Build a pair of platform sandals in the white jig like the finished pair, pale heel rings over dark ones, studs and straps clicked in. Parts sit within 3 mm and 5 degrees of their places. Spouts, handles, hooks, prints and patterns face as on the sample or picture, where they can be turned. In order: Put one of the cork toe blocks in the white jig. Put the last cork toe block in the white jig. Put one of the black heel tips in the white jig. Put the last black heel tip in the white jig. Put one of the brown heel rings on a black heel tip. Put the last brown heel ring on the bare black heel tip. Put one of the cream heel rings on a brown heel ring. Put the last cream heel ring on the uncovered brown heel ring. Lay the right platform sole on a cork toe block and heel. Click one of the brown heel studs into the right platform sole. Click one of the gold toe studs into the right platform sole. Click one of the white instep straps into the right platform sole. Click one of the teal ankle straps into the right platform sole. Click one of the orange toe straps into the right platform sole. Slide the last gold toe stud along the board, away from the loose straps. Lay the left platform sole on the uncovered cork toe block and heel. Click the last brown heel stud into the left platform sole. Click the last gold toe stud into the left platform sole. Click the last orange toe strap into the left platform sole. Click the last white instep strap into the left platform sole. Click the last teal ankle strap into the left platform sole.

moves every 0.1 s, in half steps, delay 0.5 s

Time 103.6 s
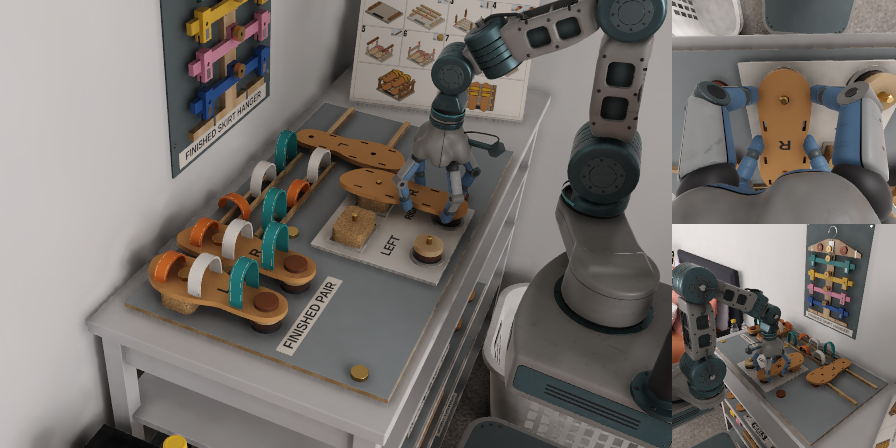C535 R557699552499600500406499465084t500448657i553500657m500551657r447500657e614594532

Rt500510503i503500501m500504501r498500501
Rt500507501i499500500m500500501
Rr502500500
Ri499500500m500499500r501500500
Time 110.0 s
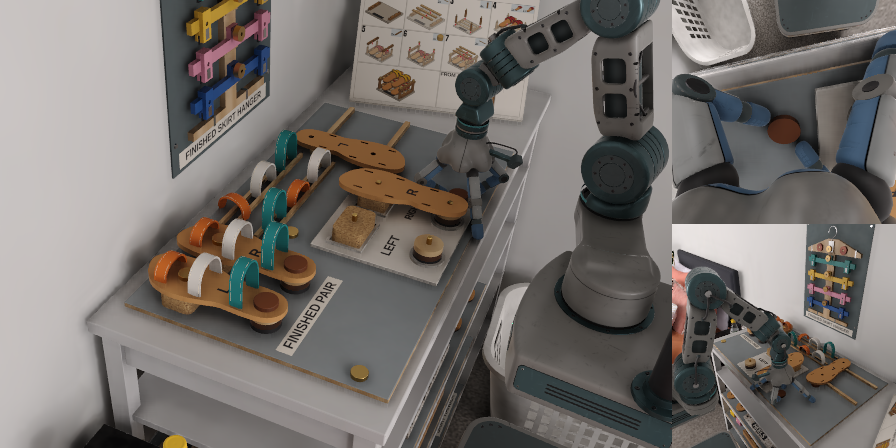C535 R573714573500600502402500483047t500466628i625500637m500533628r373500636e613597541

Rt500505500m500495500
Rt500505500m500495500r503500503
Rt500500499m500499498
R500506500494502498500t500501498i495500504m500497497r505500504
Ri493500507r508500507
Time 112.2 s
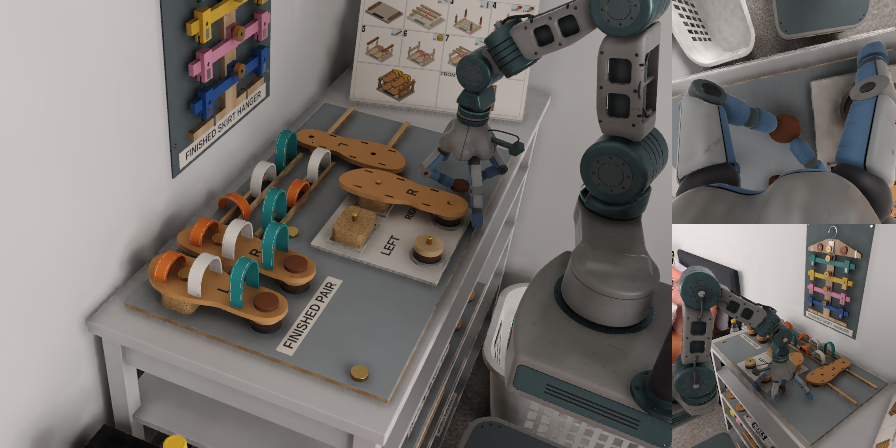C535 R573706573500600500401500483028t500476626i613500647m500524627r385500645e616596539

R471524422498496498500i498500501r503500502
R479542443r505500503
R490540469
R497528488
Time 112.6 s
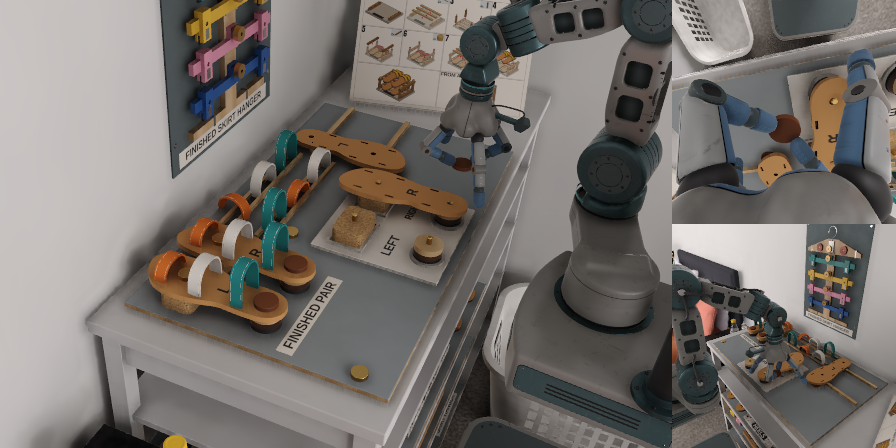C535 R569691564499600501402499482028t500476626i604500653m500524627r391500649e624594531

R500516498
hold
hold
hold
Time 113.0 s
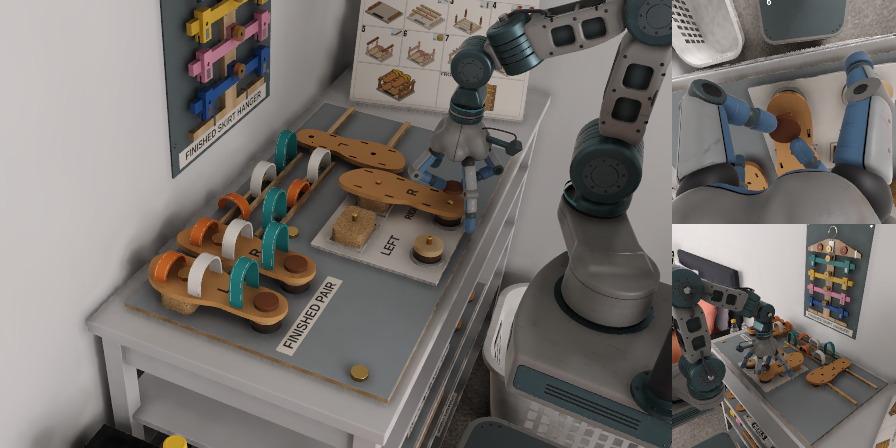C535 R564696550501600500402501480028t500476627i602500653m500524627r396500652e623594529

hold
hold
hold
R500504500
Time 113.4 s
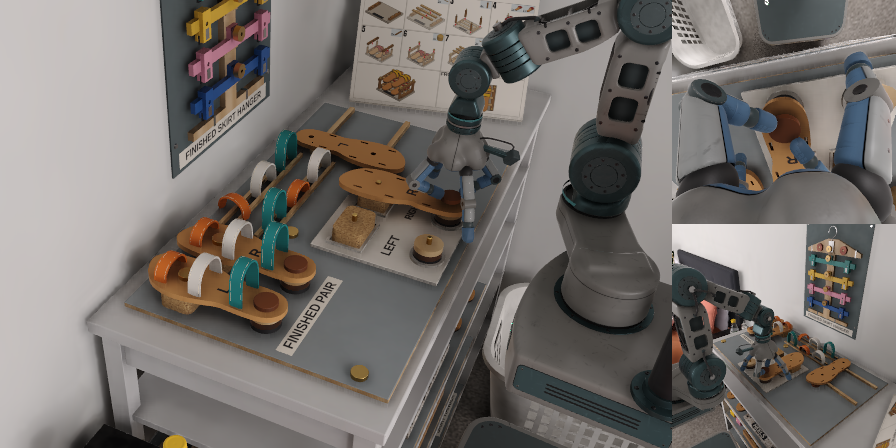C535 R564699549500600500402500480028t500476627i602500653m500524627r398500653e621594530

R500508502
R500510502
R500510502
R500506500
hold
R500500500
hold
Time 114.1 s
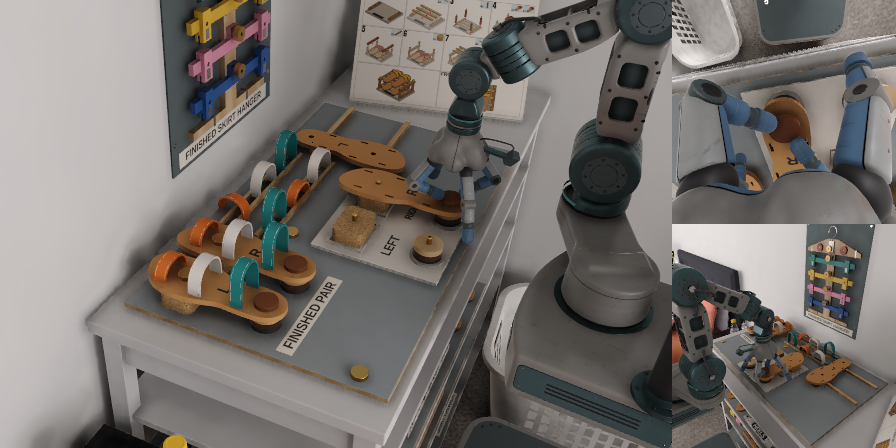C535 R564700549500600500402500480028t500476627i602500654m500524627r398500653e620594530

hold
R500508500t500501500i503500499r497500499
R500516500i505500497r495500497
R500524500i506500496r494500496e489504511
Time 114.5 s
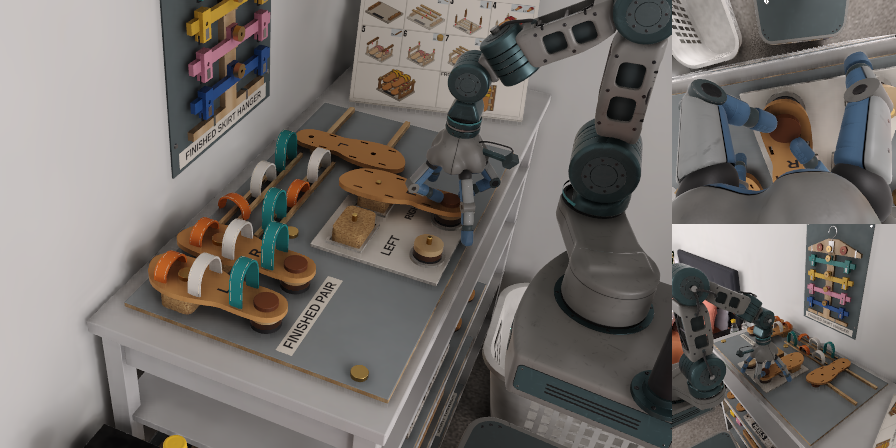C535 R564701549500600500402500480028t500476627i602500654m500524627r398500653e619594530

R500528500t500502500i505500497r495500497
R500528500i504500498r496500498
hold
hold
Ri501500499r499500499
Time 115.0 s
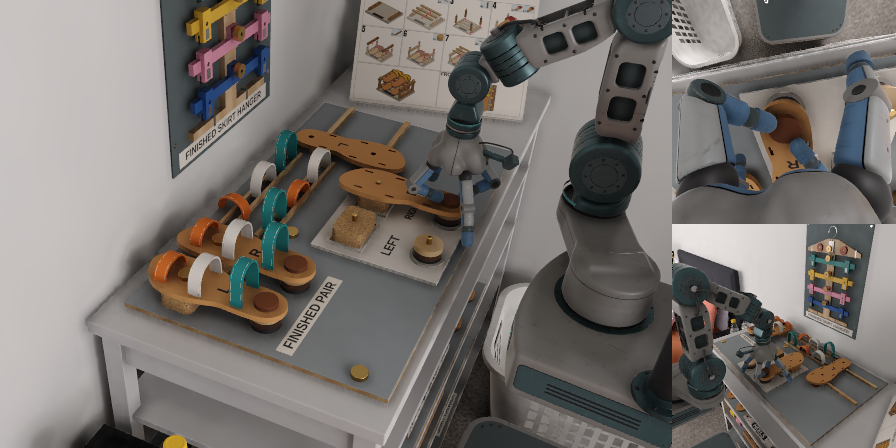C535 R564701549500600500402500480028t500476626i605500652m500523626r395500652e619594530

hold
hold
R500518500
R500508500
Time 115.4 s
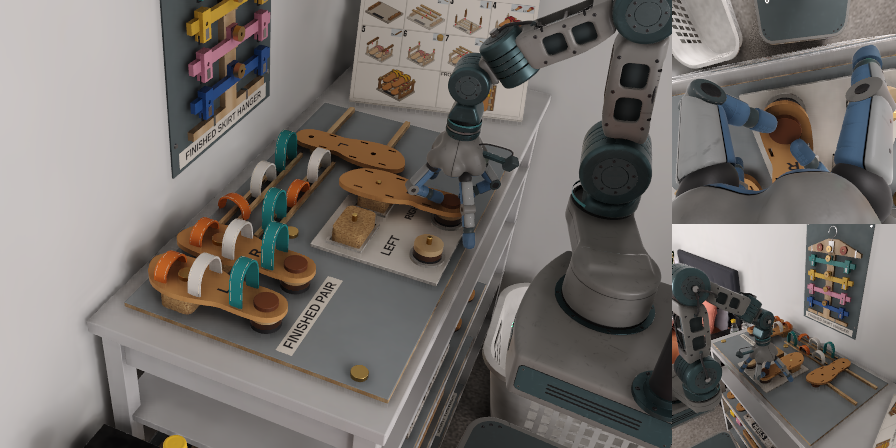C535 R564702549500600500402500480028t500476626i610500649m500524625r390500649e619594531

R498500500
R498494500
R498494500
R500496500t500502499
hold
Rm500496497
